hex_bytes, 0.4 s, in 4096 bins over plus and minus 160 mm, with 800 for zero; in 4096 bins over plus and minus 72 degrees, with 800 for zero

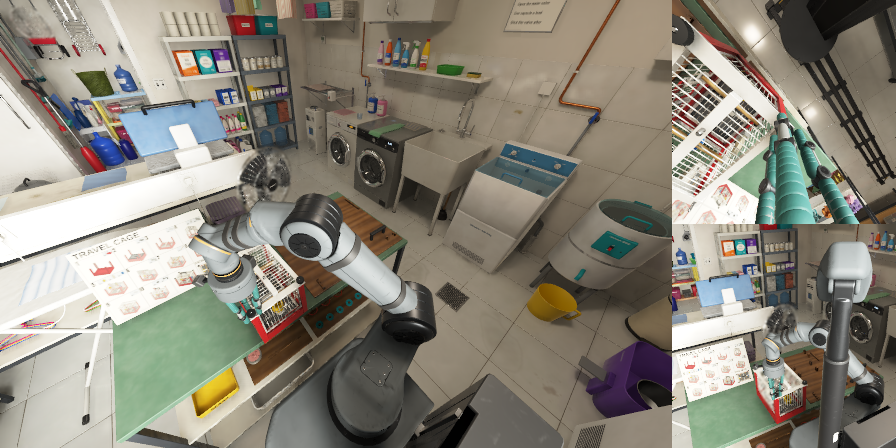R -253 636 325, 0 100 0, 67 0 -74, 31. Base. Camera 847, 0 66 75, 100 0 0

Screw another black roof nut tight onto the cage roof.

80480380080280130BC15800800800
